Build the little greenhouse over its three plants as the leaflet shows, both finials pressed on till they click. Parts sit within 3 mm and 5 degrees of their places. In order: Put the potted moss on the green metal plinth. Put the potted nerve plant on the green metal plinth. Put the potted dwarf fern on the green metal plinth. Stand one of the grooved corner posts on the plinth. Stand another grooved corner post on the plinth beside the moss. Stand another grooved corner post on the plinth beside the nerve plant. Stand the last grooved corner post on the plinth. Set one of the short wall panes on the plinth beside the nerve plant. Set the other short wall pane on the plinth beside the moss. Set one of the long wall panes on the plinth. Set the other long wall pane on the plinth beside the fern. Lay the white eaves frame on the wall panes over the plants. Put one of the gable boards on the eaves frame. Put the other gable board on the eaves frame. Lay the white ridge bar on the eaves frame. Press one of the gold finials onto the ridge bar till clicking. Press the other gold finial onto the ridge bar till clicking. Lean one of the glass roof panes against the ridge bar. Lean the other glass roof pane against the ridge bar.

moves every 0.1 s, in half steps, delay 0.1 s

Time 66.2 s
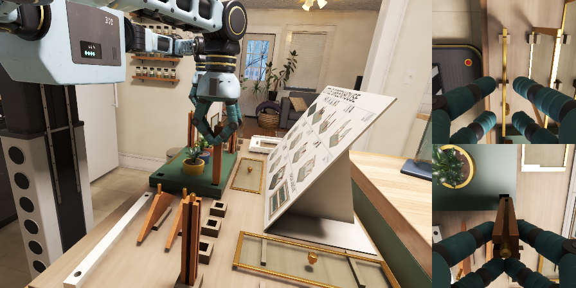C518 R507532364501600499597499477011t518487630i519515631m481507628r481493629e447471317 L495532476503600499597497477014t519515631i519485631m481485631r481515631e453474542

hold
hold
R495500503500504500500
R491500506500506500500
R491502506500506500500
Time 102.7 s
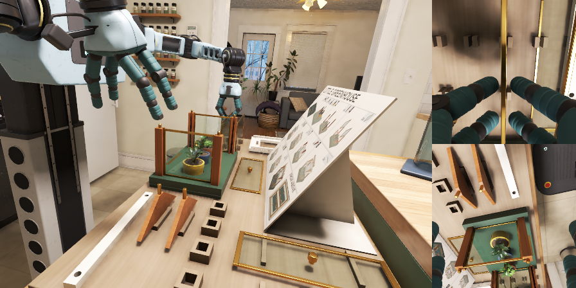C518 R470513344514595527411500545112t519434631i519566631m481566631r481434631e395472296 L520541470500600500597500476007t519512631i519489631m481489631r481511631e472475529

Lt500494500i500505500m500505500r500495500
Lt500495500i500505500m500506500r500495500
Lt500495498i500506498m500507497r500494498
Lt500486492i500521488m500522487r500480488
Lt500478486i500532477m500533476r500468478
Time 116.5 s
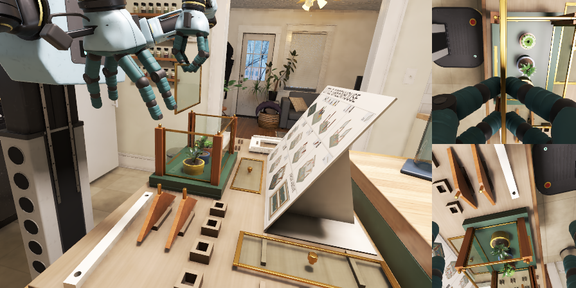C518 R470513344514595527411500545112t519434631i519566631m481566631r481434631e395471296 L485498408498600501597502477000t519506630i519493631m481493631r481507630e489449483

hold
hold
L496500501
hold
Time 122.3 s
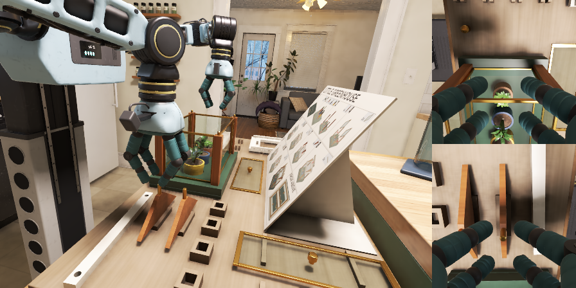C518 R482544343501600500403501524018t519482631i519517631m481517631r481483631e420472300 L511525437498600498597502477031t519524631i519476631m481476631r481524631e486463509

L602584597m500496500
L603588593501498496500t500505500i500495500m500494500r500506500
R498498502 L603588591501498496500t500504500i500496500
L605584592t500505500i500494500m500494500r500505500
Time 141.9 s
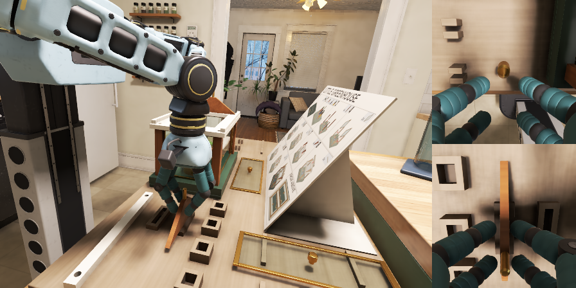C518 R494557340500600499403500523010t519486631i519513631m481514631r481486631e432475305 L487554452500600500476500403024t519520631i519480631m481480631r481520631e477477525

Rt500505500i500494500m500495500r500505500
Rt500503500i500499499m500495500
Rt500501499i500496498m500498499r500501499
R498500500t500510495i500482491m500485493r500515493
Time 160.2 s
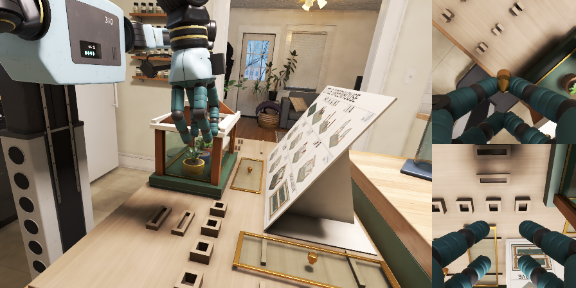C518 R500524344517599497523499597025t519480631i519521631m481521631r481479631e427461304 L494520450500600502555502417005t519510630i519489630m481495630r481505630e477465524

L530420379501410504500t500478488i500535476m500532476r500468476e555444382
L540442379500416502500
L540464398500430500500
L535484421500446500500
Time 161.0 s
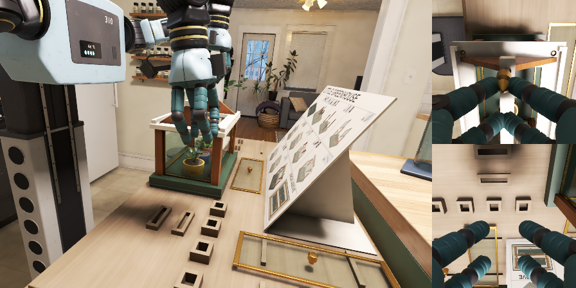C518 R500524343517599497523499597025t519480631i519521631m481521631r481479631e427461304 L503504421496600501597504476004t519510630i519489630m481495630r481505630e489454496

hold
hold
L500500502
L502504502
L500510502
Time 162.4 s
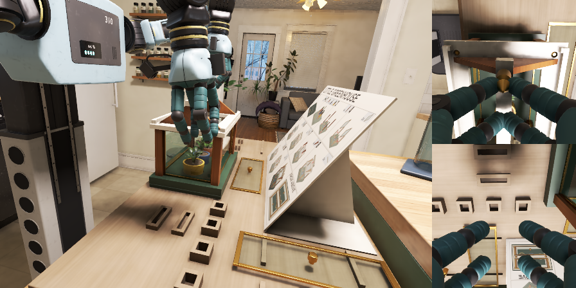C518 R500524343517599497523499597025t519480631i519521631m481521631r481479631e427461304 L504507421497600501597503477004t519510630i519489630m481495630r481505630e489455496

L498514502
L498516502
L498518502
L498520502
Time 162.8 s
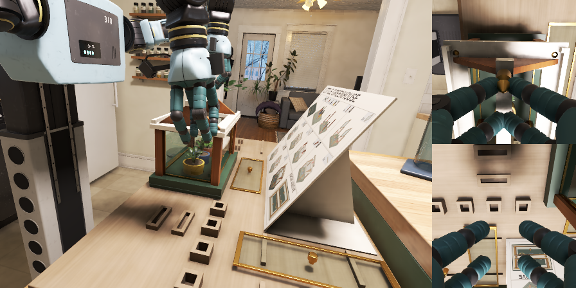C518 R499524343517598497523499597025t519480631i519521631m481521631r481479631e427460304 L503508421497600501597503477004t519509630i519489630m481495630r481505630e489455496

Lt500478487i500534477
hold
L500510502
L501502504
L501496504
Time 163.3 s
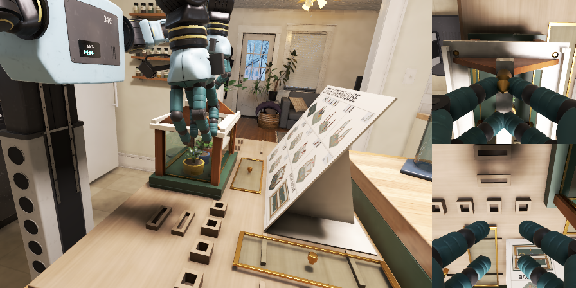C518 R499524343517598497523499597025t519480631i519521631m481521631r481479631e427461304 L503508421497600502597503477004t519509629i519489630m481495630r481505630e489455495

L501492504
L498492502
L496494501500500500500
L496496501
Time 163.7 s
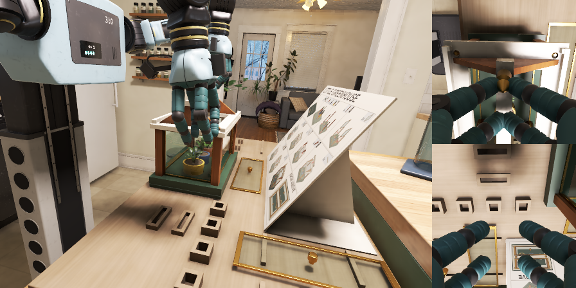C518 R500524343517599497523499597025t519480631i519521631m481521631r481479631e427461304 L504508421497600501597504477004t519510629i519489630m481495630r481505630e489455496

hold
L498498502
hold
hold
hold
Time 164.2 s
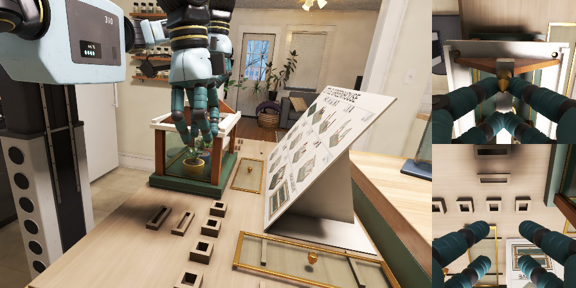C518 R500524343517599497523499597025t519480631i519521631m481521631r481479631e427461304 L504507421496600501597504477004t519510629i519489630m481495630r481505630e489455496

hold
L496498503
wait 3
L498502502
L498506500t500483491i500527484m500526483r500474483
Lt500494498i500510496m500509496r500491496
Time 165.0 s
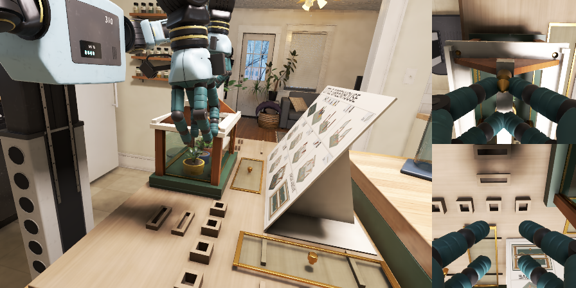C518 R500524343517599497523499597025t519480631i519521631m481521631r481479631e427461304 L504507422497600501597504477004t519510629i519489630m481495630r481505630e489455496

Lt500501500i500499500m500499500r500501500
Lt500503500i500497500m500497500r500503500
Lt500505500i500496500m500495500r500505500
Lt500509501i500492500m500489500r500511500
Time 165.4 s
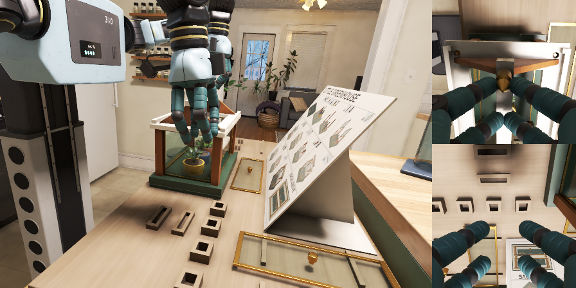C518 R500524343517599497523499597025t519480631i519521631m481521631r481479631e427461304 L503508421497600501597504477010t519512630i519486630m481492630r481508630e489455496

Lt500509501i500492500
Lt500503501i500497501m500492501r500508501
L498496502t500500501
L498478502
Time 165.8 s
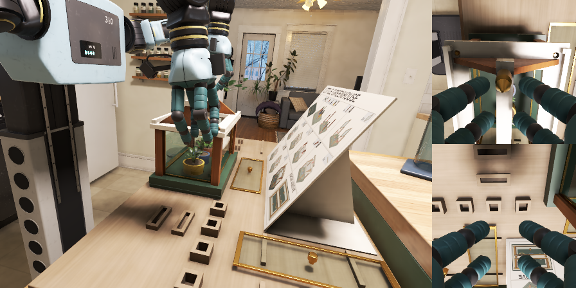C518 R500524343517599497523499597025t519480631i519521631m481521631r481479631e427461304 L504508421497600501597504477024t519520631i519480631m481482631r481517631e489455496

L499456504r500502500
L501442516496498501500m500499500
L507444533492496500500t500505500i500495500m500494500r500506500
L514466565486492501500t500506500i500494500m500494500r500506500
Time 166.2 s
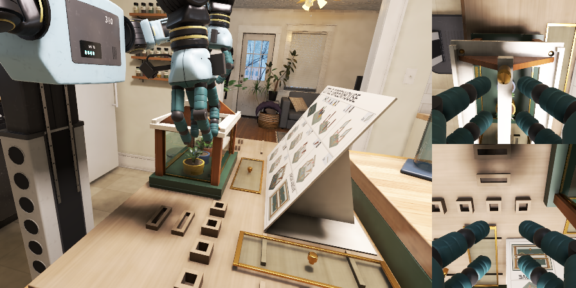C518 R500524343517599497523499597025t519480631i519521631m481521631r481479631e427461304 L504502422496600500597503477022t519519631i519481631m481481631r481520631e489454496

L518494594482490500500
L519528610480490500500t500512500i500488500m500488500r500512500
L519552610480490500500t500505500i500495500m500494500r500505500e445548618
L515556591484492499500t500514500i500485500m500485500r500515500e450544592
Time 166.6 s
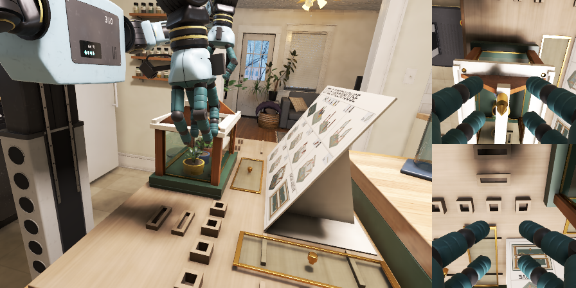C518 R500524344517599497523499597025t519480631i519521631m481521631r481479631e426461304 L507502438497599488598501483044t519531631i519470632m481470631r481530631e482458516

L510548567488494500500t500512500i500487500m500486500r500513500e457532568
L504528540492496500500
L500514520
hold
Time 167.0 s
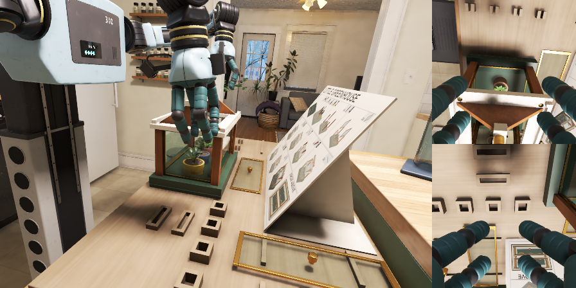C518 R500524344517599497523499597025t519480631i519521631m481521631r481479631e427461304 L509508447497598482599500485067t519542631i519459632m481458632r481541631e476462524

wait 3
L498498500
R498496500e500504502 Le503508495
Re500512502 L498496500e503514493
Re498522502 Le503522493
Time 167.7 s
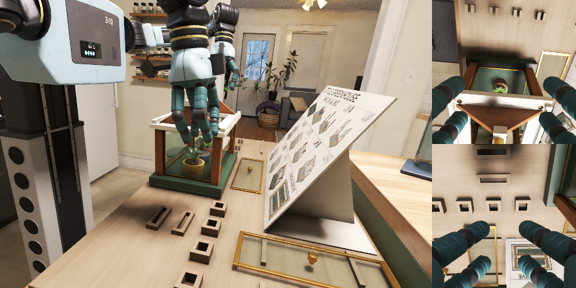C518 R500524344517599497523499597025t519480631i519521631m481521631r481479631e426461304 L509509447497598482599500486069t519543631i519458632m481457631r481542631e475464525

Re498528502 Le504528491
Re499532504 Le504530491
Re499534504 Le504534489
Re499536504 Le504534489
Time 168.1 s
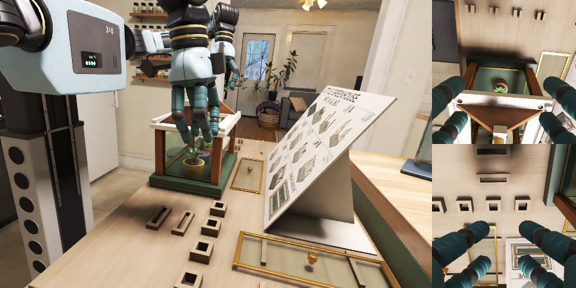C518 R500524344517598497523499597025t519480631i519521631m481521631r481479631e426466304 L509509447497598482599500486069t519543631i519458632m481457631r481543631e476468524

Re501534504 L498500500e504532489
R498500500e501530504 Le504528489
Re503524504 Le504524491
R498502500e503520504 Le505518493
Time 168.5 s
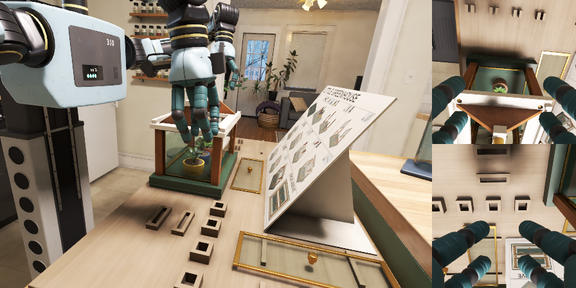C518 R500524344517598497523499597025t519480631i519521631m481521631r481479631e425471305 L509509447497598482599500486069t519543631i519458632m481457631r481543631e476473523

hold
hold
R496500501
hold
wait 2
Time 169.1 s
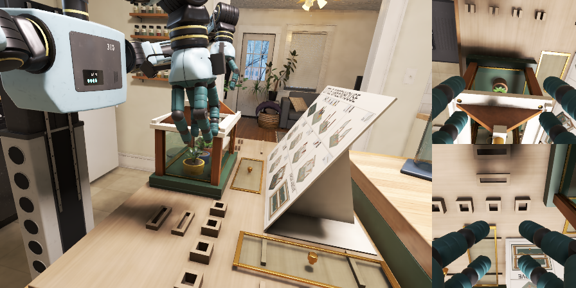C518 R500524344517599497523499597025t519480631i519521631m481521631r481479631e425472305 L509509447497598482599500486069t519543631i519458632m481457631r481543631e476475523

R514510481499500494500 L521508483t500497500i500503500m500503500r500497500
R534520456496500489500 L548514465498502500500i500505500m500505500r500495500
R560536424494500481500 L586526441498504500500t500488499i500519498m500519498r500481498
R580548402493500475500 L610536422496506501500t500491500i500508500m500509500r500491500
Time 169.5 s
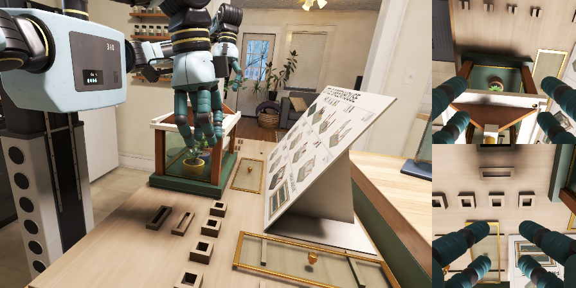C518 R504526338521598495523500597025t519480631i519521631m481521631r481479631e425474304 L515510443496598481599501485058t519538631i519464631m481463631r481536631e480474517

R591556387493500469500 L624550409496506499500t500495499i500506499m500506499r500493499
R595558378491500467500 L622562401494506499500t500487498i500516497m500516497r500483497
R595558376491500465500 L609578395493506497500t500495500i500505500m500505500r500495500
R595558376491500465500 L588594394493506497500t500491501i500504501m500504501r500496501
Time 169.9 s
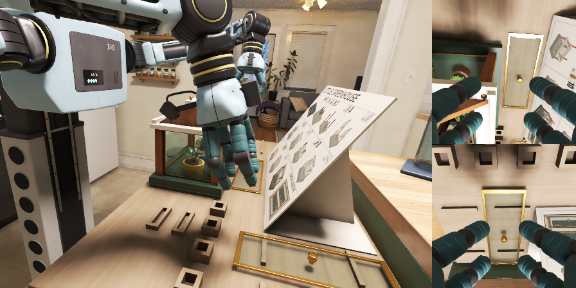C518 R520536320536593492523499597025t519480631i519521631m481521631r481479631e426480303 L535519427494598479598502481031t519525630i519478630m481477630r481522630e490477498

R597560378491500465500e531536510 L559612394t500497501i500502501m500502501r500499501
R597560378491500467500e543538518 L527626396495504495500t500496501r500498501
R597558380491502467500e550540526 L492632404495504497500t500495498i500508498m500508498r500492498
R590554385490502469500 L464630418493504497500t500490496i500515495m500515495r500485495
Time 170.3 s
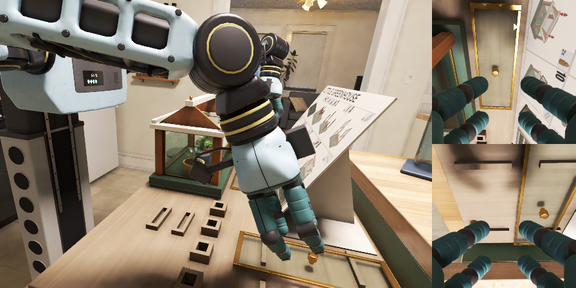C518 R534544302549586489523499597025t519480631i519521631m481521631r481479631e429484304 L542536412493597478598502478027t519522631i519479631m481478631r481521631e493484483

R578546406490502471500 L450612439t499500500i500500501m500500501r500500501e501544477
R559536428491500477500 L451586459495502497500t500503502m500496502r500505502
R536522458 L465552479
R516510480 Li500496501r500504501
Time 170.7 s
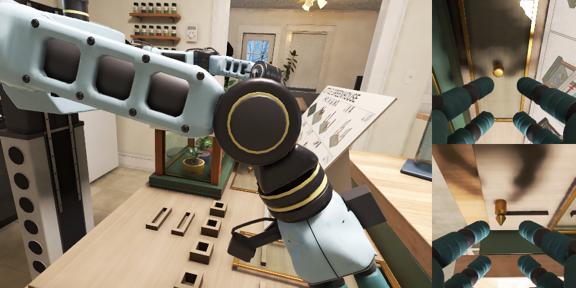C518 R547553286561578486523500597025t519480631i519521631m481521631r481479631e440493310 L535554402494597475597500477023t519520631i519481631m481481631r481519631e494492478

L491508498
hold
hold
hold
hold
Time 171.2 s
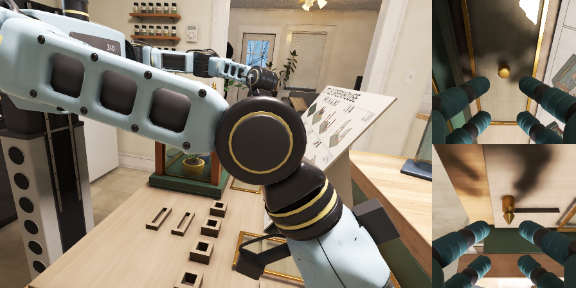C518 R548553285562577485523500597025t519480631i519521631m481521631r481479631e440494311 L534555401494597475597500476025t519521631i519480631m481480631r481520631e494492478

hold
R497496505
hold
R497496505
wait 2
R508514507500500498500
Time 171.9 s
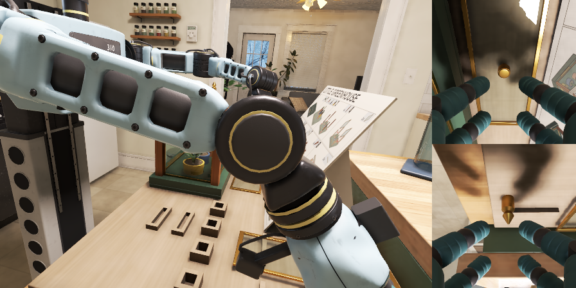C518 R548553285562577485523500597025t519480631i519521631m481521631r481479631e440494311 L534555401494597475597500476025t519521631i519479631m481480631r481520631e494492478

R518530508
R526538507
R525536503t500505500i500495500m500495500r500504500
R516524501
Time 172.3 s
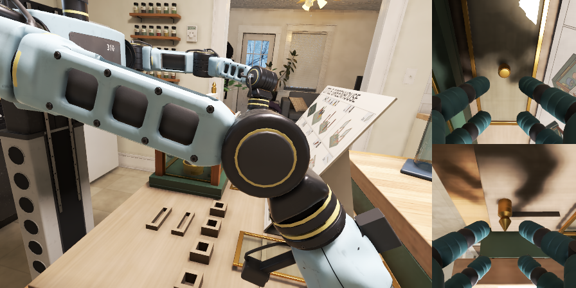C518 R551557286563576485523500597025t519480631i519521631m481521631r481479631e445498315 L534555401494597475597500477025t519521631i519479631m481480631r481520631e494492478

R506512501500502500500m500495500
Rt500505500i500495500m500495500r500504500
Ri500496500m500495500
Rt500505500i500495500m500495500r500504500
